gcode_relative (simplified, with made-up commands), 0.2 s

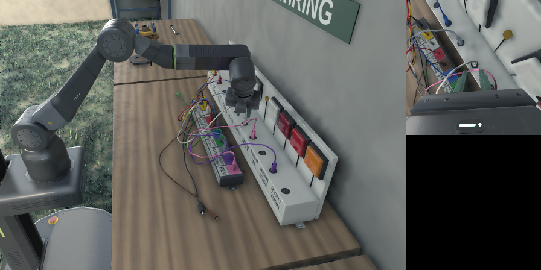R 769 -78 934, 24 44 -87, 88 -47 0, 25. Base. Camera 407 -982 1520, 19 79 -58, 97 -23 0

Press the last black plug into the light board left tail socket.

G91 G1 X-29.5 Y-22.3 Z27.8 A-7.8 B4.0 C3.0 S25.4
